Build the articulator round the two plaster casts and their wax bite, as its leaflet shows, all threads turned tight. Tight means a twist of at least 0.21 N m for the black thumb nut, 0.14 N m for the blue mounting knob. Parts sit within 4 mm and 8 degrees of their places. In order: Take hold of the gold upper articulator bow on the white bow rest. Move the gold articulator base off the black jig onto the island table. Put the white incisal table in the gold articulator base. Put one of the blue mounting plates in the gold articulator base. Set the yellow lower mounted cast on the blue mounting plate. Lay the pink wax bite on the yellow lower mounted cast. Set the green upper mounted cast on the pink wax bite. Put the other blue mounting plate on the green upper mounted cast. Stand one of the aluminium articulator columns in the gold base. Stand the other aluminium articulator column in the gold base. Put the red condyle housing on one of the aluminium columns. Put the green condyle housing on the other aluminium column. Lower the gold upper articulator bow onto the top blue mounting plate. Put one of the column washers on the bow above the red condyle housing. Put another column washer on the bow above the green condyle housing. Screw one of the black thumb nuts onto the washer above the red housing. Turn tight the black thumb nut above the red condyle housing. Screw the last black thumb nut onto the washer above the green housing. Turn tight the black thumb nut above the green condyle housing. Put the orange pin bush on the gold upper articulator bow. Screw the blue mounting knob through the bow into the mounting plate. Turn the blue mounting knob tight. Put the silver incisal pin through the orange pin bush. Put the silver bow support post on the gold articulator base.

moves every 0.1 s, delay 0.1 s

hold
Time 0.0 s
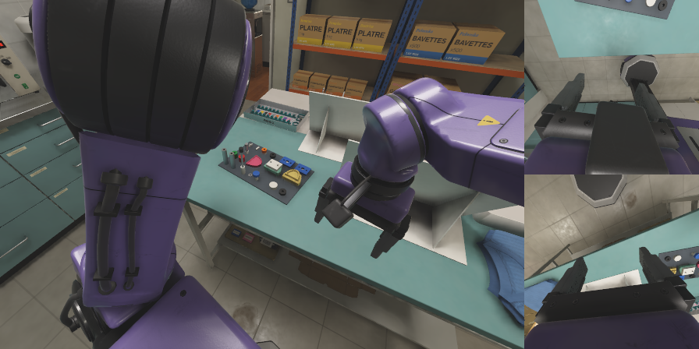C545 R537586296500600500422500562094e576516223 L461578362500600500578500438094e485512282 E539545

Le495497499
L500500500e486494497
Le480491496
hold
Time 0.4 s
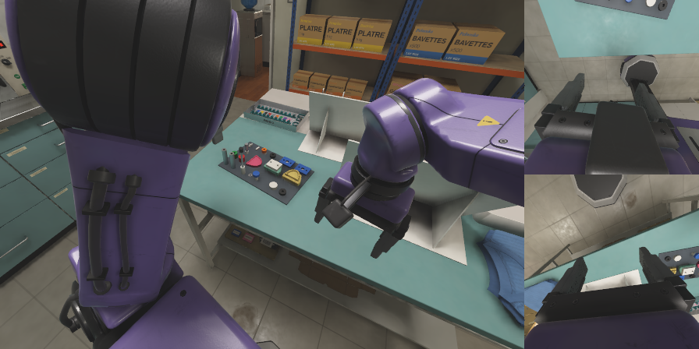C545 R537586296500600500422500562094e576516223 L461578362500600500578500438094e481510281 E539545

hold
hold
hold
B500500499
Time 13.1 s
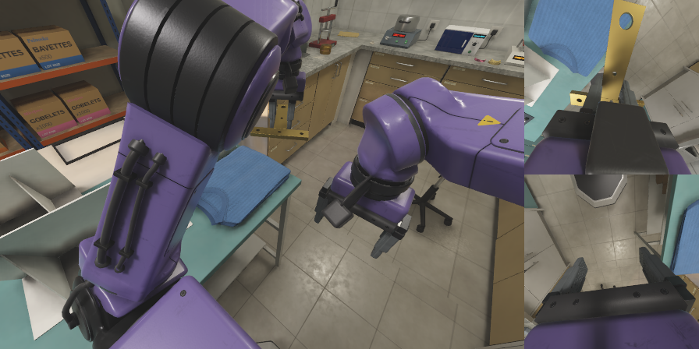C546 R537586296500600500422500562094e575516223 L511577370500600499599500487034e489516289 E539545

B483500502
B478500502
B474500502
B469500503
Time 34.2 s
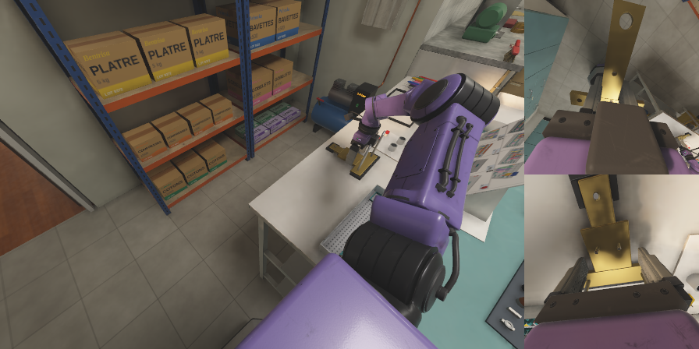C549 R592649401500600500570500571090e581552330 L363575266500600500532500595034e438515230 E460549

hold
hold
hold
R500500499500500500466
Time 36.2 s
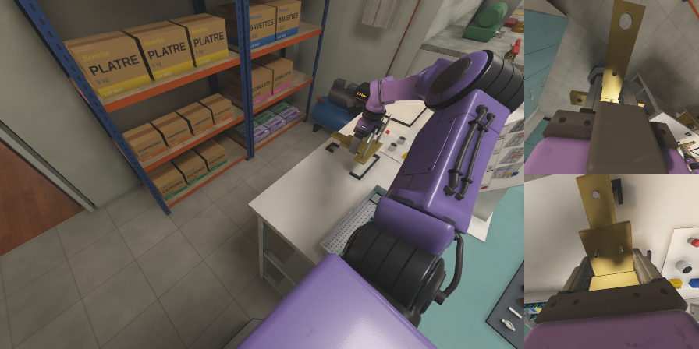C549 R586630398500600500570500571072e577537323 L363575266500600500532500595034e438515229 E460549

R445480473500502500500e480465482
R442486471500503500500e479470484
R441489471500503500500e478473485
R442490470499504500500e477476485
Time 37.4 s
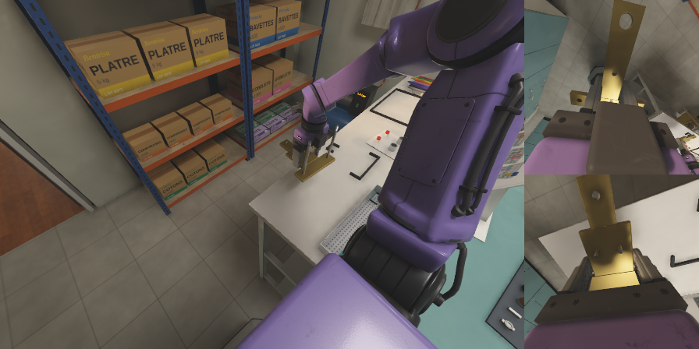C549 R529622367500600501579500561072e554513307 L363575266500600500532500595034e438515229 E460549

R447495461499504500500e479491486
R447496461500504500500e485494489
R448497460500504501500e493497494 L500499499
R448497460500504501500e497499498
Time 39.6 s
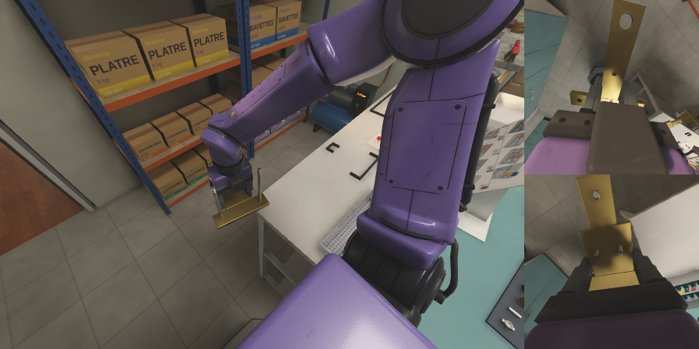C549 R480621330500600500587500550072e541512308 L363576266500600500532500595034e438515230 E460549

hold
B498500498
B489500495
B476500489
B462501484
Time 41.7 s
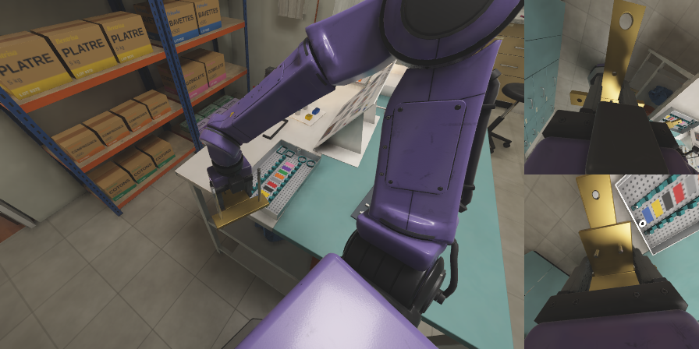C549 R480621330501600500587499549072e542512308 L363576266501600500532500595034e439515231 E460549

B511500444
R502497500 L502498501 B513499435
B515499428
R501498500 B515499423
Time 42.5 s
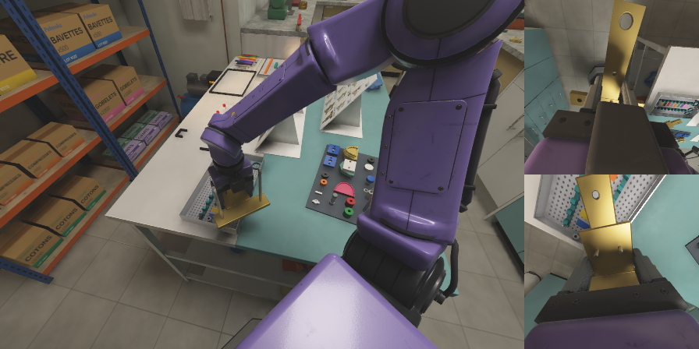C549 R481621330500600500587500549072e543512307 L363576267500600500532500595034e438515233 E460549

B517499417
B516499421
B515499427
B513499434
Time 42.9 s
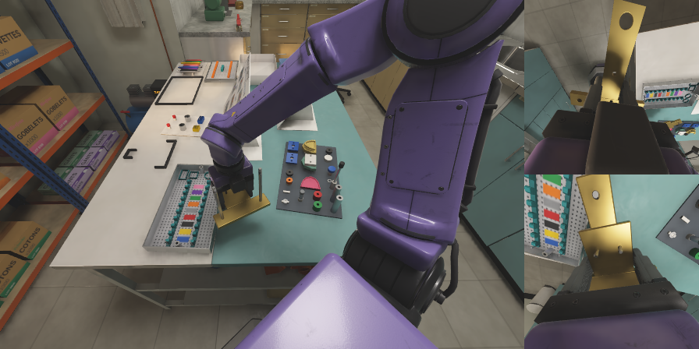C549 R481621330500600500587500549072e543512307 L363576267500600500532500595034e438515232 E460549

R500497498 B512499442
B510499452
L500499497 B508500463
B505500475
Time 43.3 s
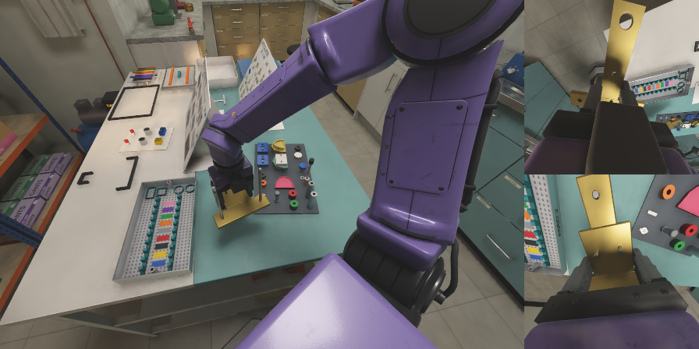C549 R481621330500600500587500549072e541512307 L363576267500600500532500595034e438515230 E460549

R499497498 B503500486
L500498496
hold
hold
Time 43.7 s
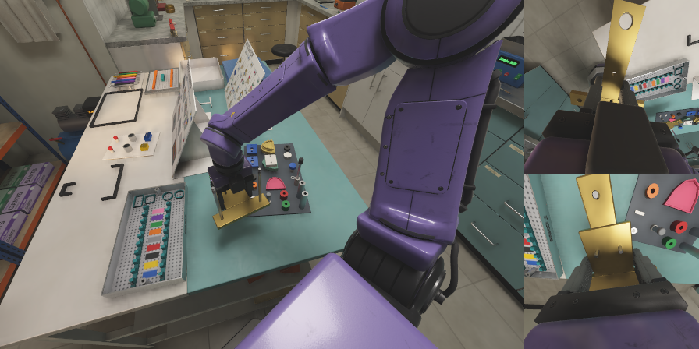C549 R480621330500600500587500549072e540512307 L363575266500600500532500595034e438515229 E460549

hold
hold
R500488499e508500501
R498482497e513502503
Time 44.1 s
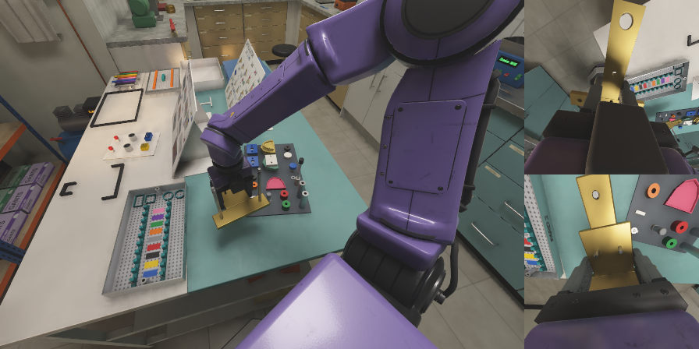C549 R480621330500600500587500549072e541512307 L363575266500600500532500595034e438515229 E460549

R488497492
R478522487500499500500
R470547483
R467556482500498501500
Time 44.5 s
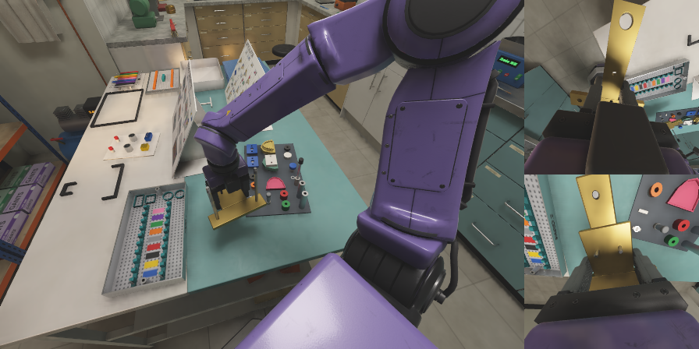C549 R475623328500600500587500550072e534515311 L363575266500600500532500595034e438515230 E460549

R471553483e446522511
R477542486e455520506
R486527490
R492516493
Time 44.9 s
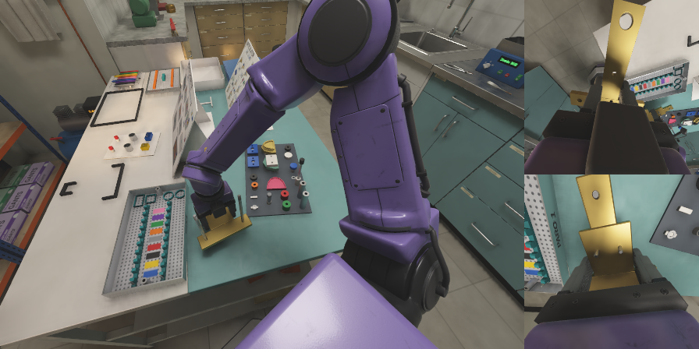C549 R466641322500600500586500551072e519522314 L363576266500600500532500595034e439515229 E460549

R497507496
R498502498
hold
hold
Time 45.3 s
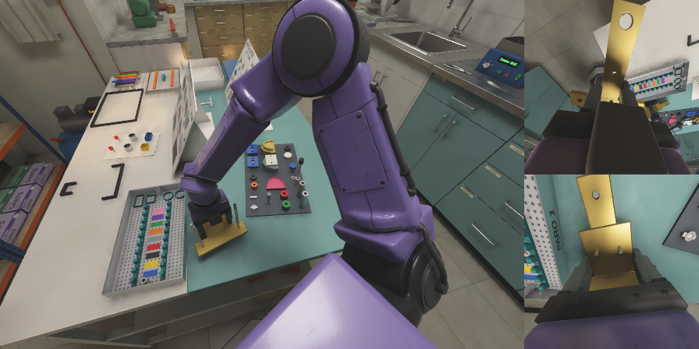C549 R465645321499600500586500551072e516523314 L363576266500600500532500595034e438515230 E460549

hold
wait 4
R500503499
R500509499
R501512499
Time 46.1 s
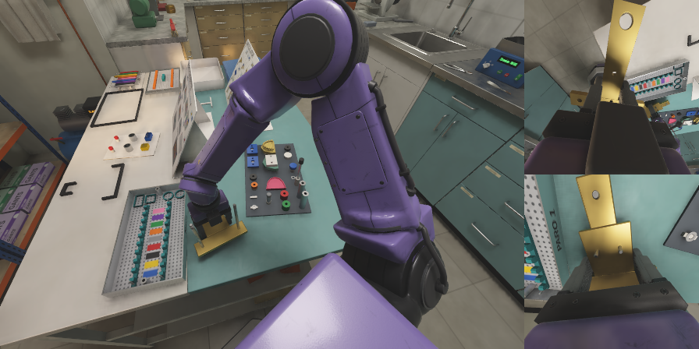C549 R464646321499600500586500551072e515524315 L363576266500600500532500595034e438515230 E460549

R501510500500500501500
R501507500
R501505499
R500503499
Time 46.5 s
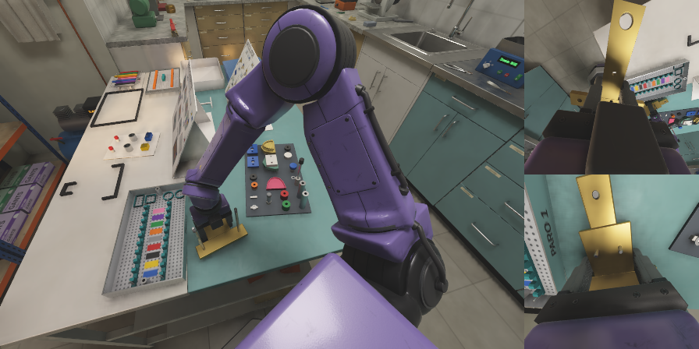C549 R465650321499600500586501551072e513526315 L363576266500600500532500595034e439515229 E460549

R500500499
hold
hold
R500500499499500500512
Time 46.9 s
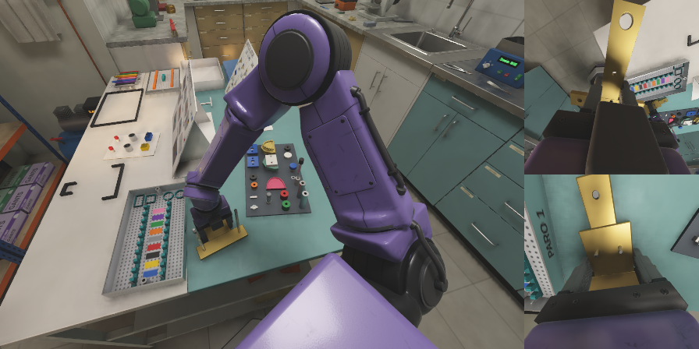C549 R465651321499600500586501551072e512526316 L363576266500600500532500595034e438515230 E460549

hold
hold
hold
R501498500
R501487500
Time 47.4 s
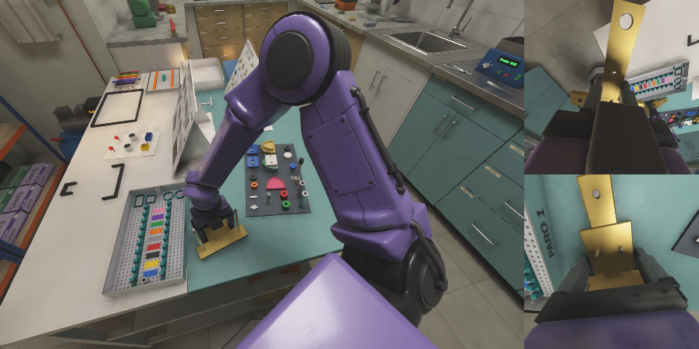C549 R464651321499600499586501551084e513527316 L363576266500600500532500595034e438515230 E460549

R502472502
R507454508e534477492
R514445518
R526453534
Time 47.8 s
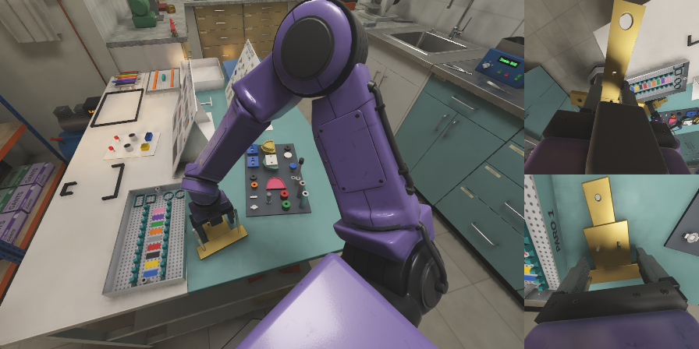C549 R466641323499600500586501551084e522521314 L363576266500600500532500595034e438515230 E460549

R537470548500500500500
R545488559e544502514
R548498563500500499460e538507515
R549502564e533511516
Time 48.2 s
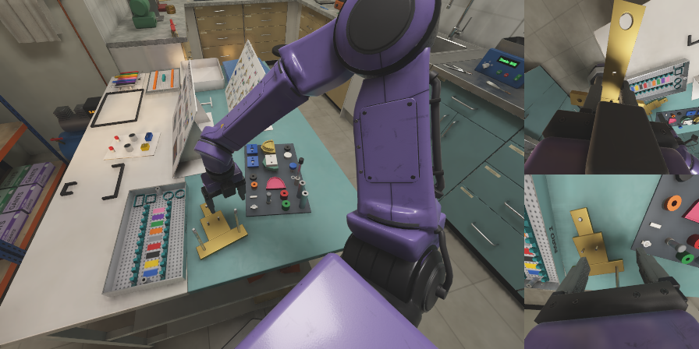C549 R477630339498600500586502551082e538520318 L363575266500600500532500595034e438515230 E460549

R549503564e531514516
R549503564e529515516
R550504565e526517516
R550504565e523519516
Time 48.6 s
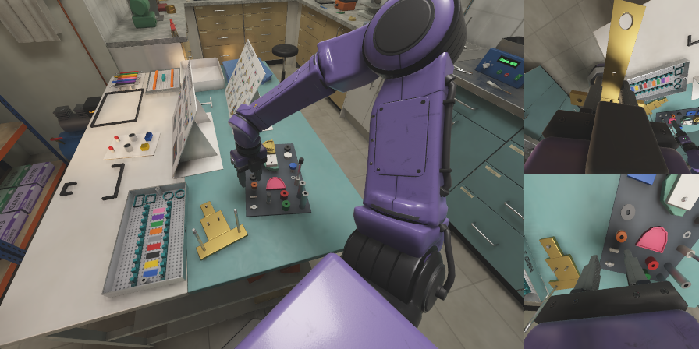C549 R493631360499600499586502551044e549525324 L363575266500600500532500595034e438515230 E460549

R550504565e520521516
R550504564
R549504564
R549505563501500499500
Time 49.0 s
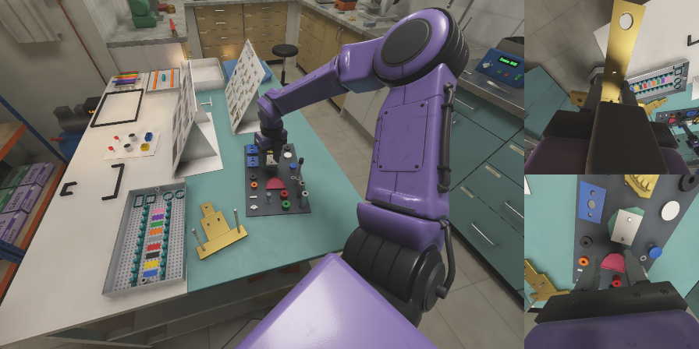C549 R509632382499600499586502551044e556533330 L363576266500600500532500595034e438515230 E460549

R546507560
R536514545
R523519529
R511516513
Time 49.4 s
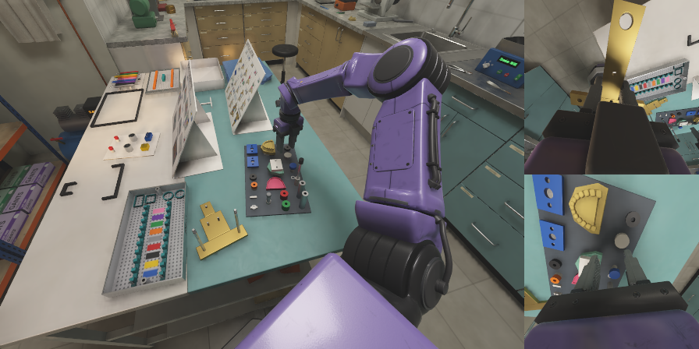C549 R523636400499600499586501551044e557542335 L363575266500600500532500595034e438515230 E460549

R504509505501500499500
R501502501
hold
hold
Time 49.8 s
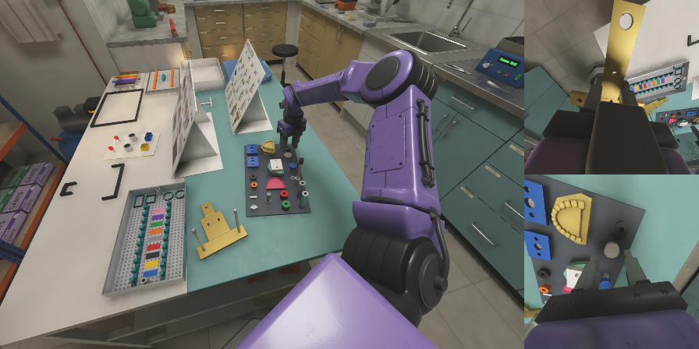C549 R524639403500600500586500551044e557544337 L363576266500600500532500595034e438515230 E460549

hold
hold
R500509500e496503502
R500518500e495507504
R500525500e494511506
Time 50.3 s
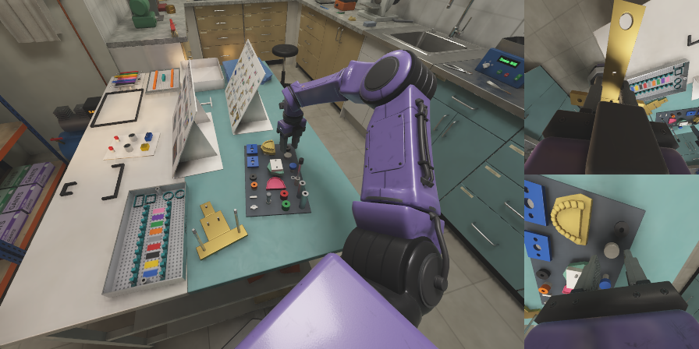C549 R524641403500600500586500551044e556545337 L363575266500600500532500595034e438515230 E460549

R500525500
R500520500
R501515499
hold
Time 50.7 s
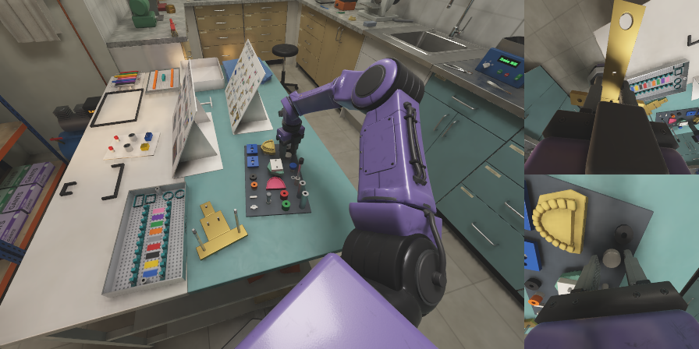C549 R524648403500600500586500551044e555548339 L363575266500600500532500595034e438515230 E460549

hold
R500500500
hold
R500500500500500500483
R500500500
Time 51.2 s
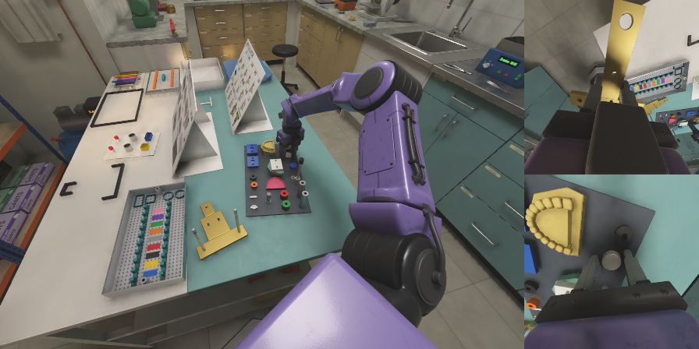C549 R524649403500600500586500551042e555549339 L363575266500600500532500595034e438515230 E460549

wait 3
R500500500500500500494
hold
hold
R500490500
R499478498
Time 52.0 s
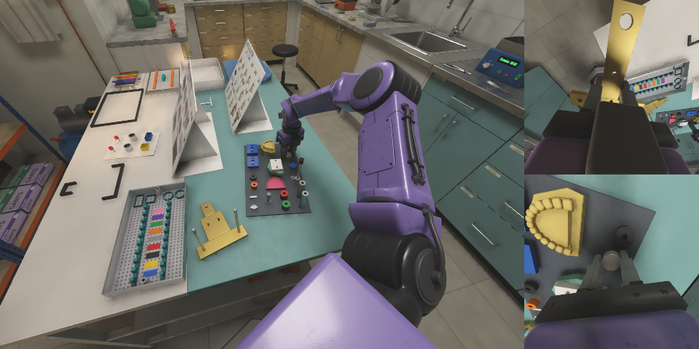C549 R524649403500600500586500551031e555549339 L363575266500600500532500595034e438515230 E460549

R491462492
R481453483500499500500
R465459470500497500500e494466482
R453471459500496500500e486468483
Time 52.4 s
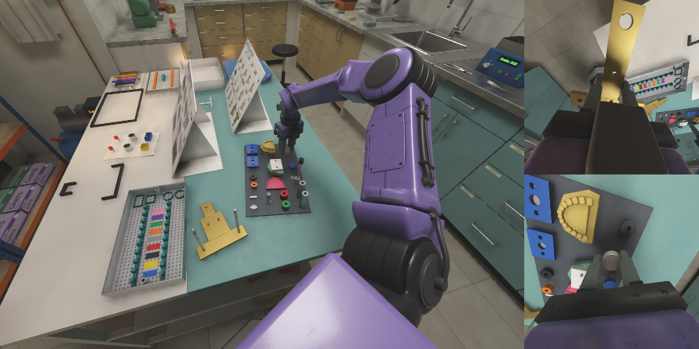C549 R519635399500600501585500552031e556540335 L363575266500600500532500595034e438515230 E460549

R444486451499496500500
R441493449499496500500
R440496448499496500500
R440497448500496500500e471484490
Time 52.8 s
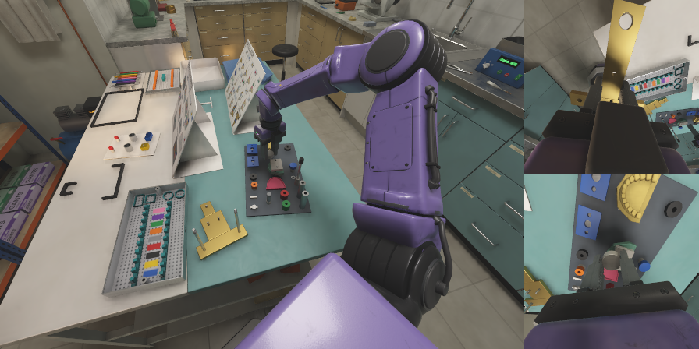C549 R500632382500600500583500556031e549532330 L363575266500600500532500595034e438515230 E460549

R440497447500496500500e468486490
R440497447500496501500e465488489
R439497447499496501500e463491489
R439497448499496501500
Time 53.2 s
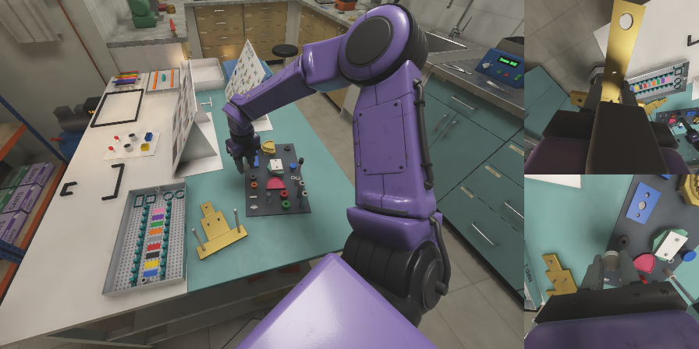C549 R479631364500600501580499560031e537527326 L363575266500600500532500595034e438515230 E460549

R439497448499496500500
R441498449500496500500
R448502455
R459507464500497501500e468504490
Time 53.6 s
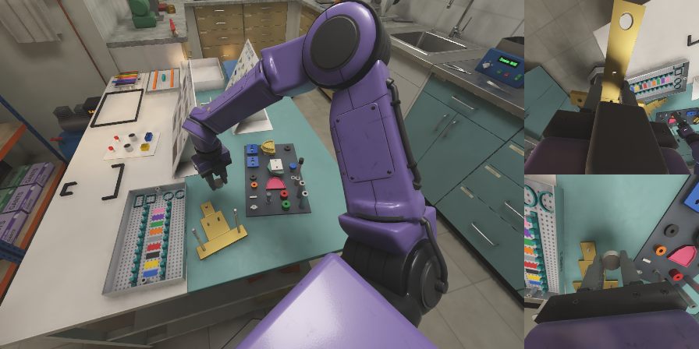C549 R460630346501600501577499563031e523526322 L363576266500600500532500595034e438515230 E460549

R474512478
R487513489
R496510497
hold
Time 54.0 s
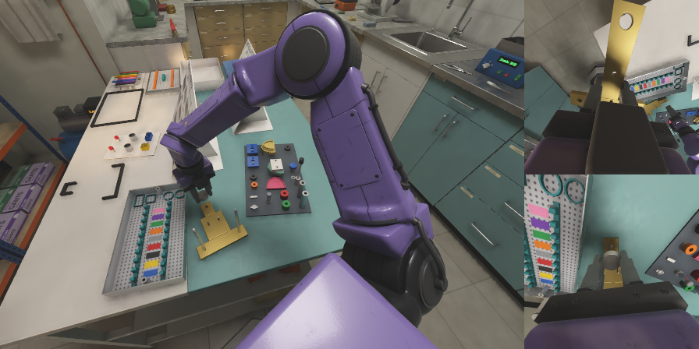C549 R453634341500600500576500565031e517528321 L363575266500600500532500595034e438515230 E460549

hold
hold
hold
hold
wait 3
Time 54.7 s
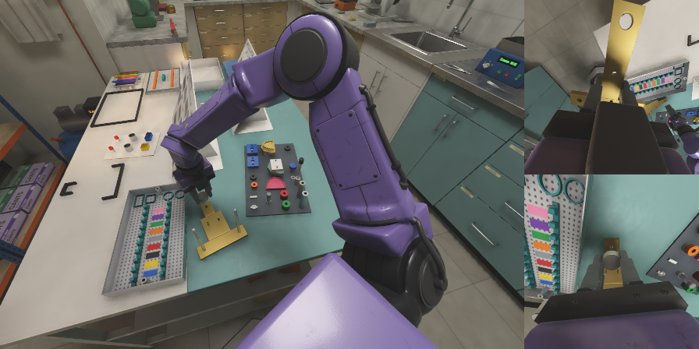C549 R453634341500600500576500565031e517528321 L363575266500600500532500595034e438515230 E460549

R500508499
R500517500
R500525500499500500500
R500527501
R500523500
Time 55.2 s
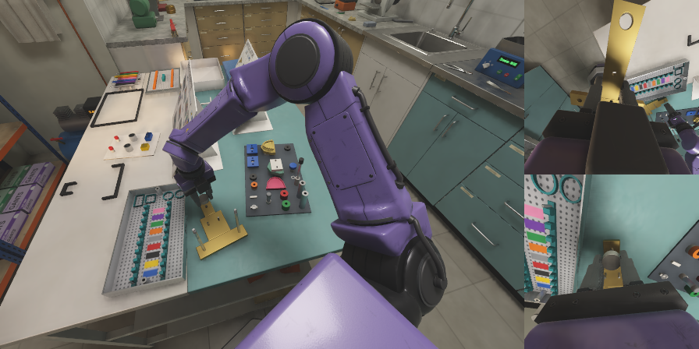C549 R453640341500600500576500565031e514532323 L363575266500600500532500595034e438515230 E460549

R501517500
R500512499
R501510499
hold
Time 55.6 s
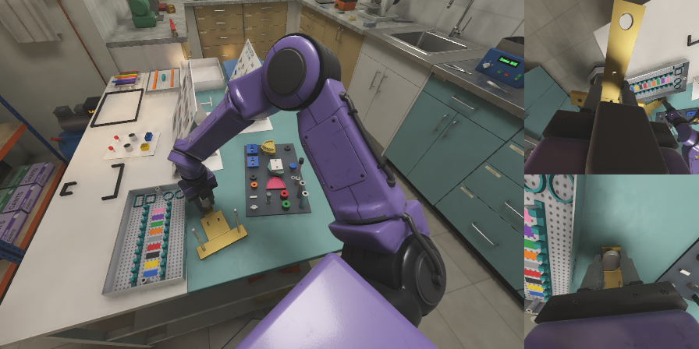C549 R453646341500600499576500565031e513535324 L363575266500600500532500595034e438515230 E460549

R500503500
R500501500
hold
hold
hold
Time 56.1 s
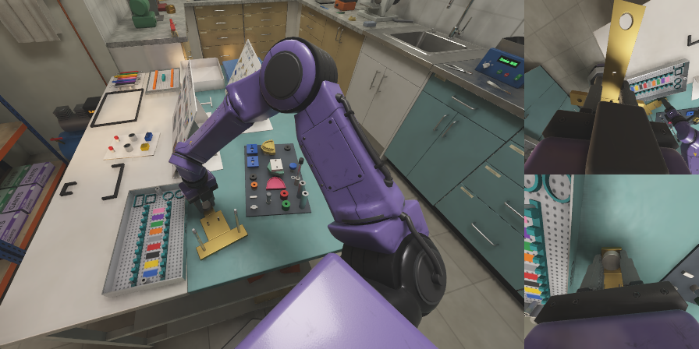C549 R453648341500600499576500565031e512535324 L363575266500600500532500595034e438515230 E460549

hold
R501501500
hold
hold
R501501500500500500510
R501501500500500500509
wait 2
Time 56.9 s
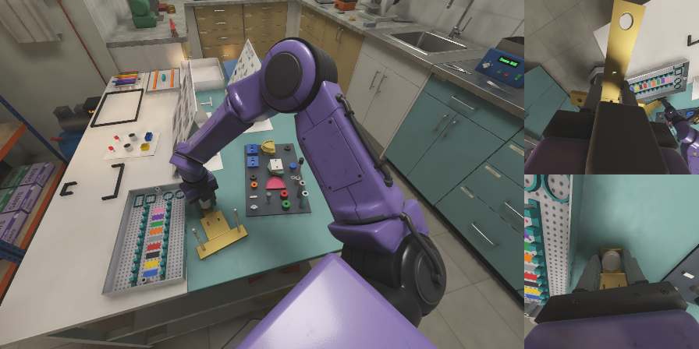C549 R453648341500600500576500565040e512535324 L363575266500600500532500595034e438515230 E460549

R500492500
R500479500500501500500e505488493
R505464507500504500500
R513452519500509500500
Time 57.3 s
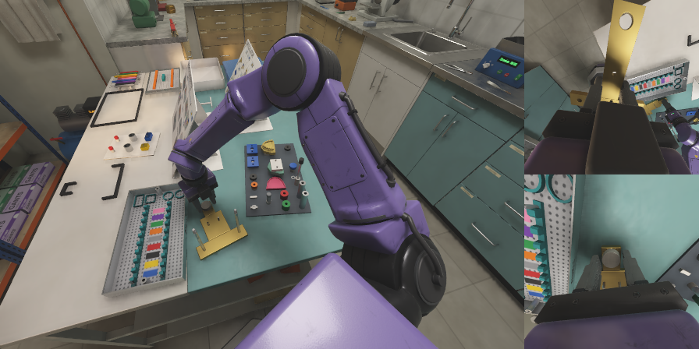C549 R453642341500600500577500564040e514532323 L363575266500600500532500595034e438515230 E460549

R525455534500514500500
R535469549500517500500
R542486559500519500516e528500511
R545497564500521499500e523506514
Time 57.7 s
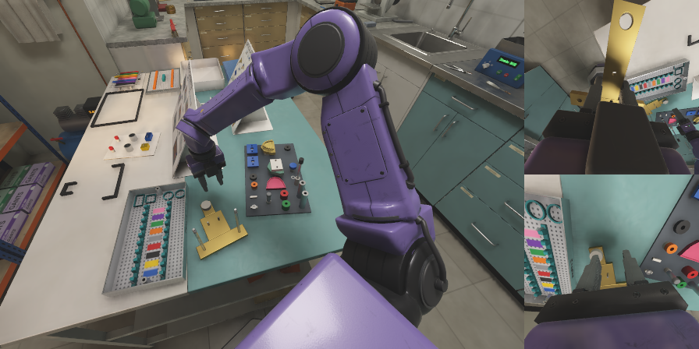C549 R463630356499600500587501549052e525528325 L363575266500600500532500595034e438515230 E460549

R546500564500522499500e520510514
R546501563500522499500e518513516
R546501563500521500500e517516516
R545502563501519500500e514518517
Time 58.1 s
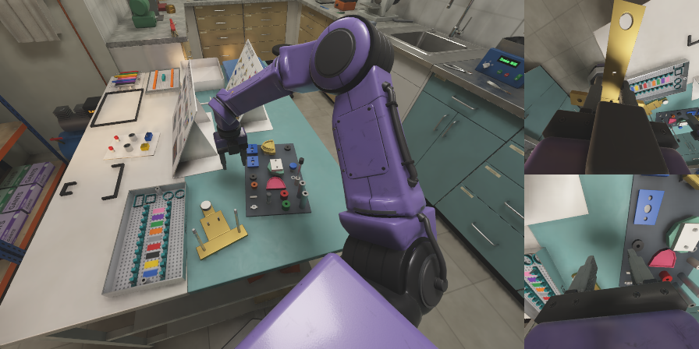C549 R478630377500600499597500525056e532532330 L363575266500600500532500595034e438515230 E460549

R539508553501515500500e509520516
R527516537501511500500
R515518520
R505512508501503499500
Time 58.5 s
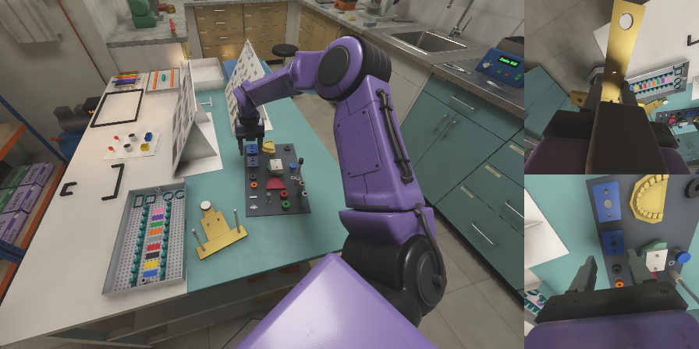C549 R489635392499600499599501510056e534539334 L363575266500600500532500595034e438515229 E460549

hold
hold
hold
hold
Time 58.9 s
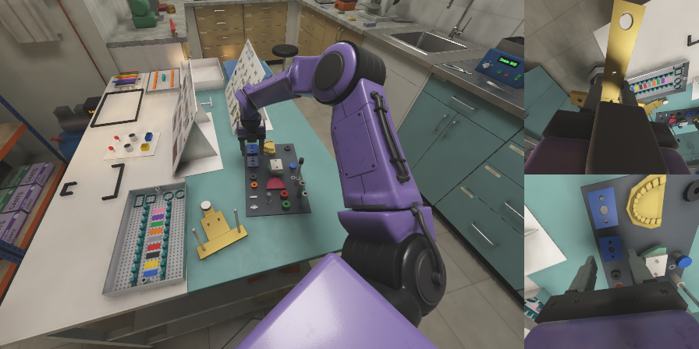C549 R489636393500600500600500509056e534540335 L363576266500600500532500595034e438515230 E460549

hold
R500510500
R500520499500501501500
R500528499
R500529499
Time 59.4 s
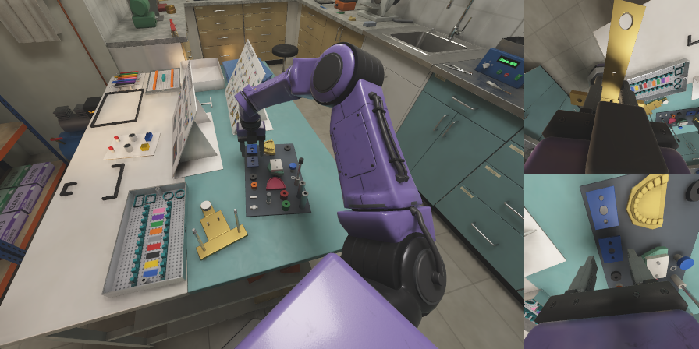C549 R489640393500600500600500509056e533542337 L363576266500600500532500595034e438515230 E460549

R500523500
R501516499
R501508499
hold
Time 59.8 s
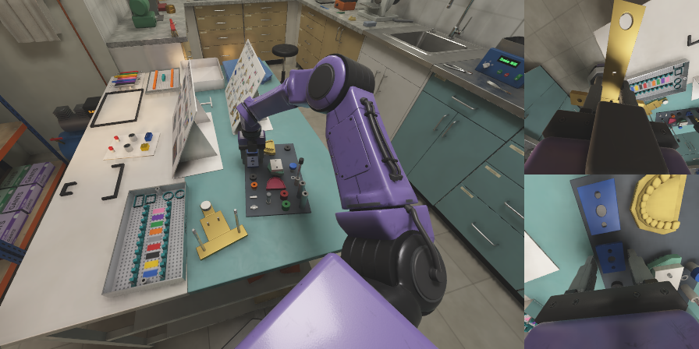C549 R489647393500600500600500508056e533546338 L363576266500600500532500595034e438515230 E460549

R500501500
hold
R500500500500500500482
hold
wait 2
